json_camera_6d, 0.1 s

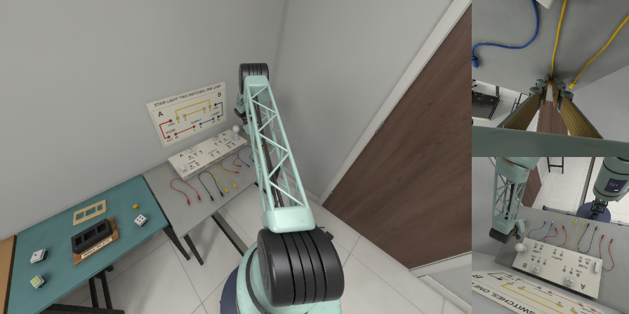R 237 -90 1256, 58 74 33, 43 -63 65, 11. Base. Camera 1631, 0 -72 -69
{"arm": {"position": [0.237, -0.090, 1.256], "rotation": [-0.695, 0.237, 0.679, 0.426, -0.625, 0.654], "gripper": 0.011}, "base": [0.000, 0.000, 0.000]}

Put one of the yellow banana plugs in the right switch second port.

{"arm": {"position": [0.217, -0.082, 1.232], "rotation": [-0.697, 0.277, 0.661, 0.403, -0.612, 0.681], "gripper": 0.000}, "base": [0.000, 0.000, 0.000]}
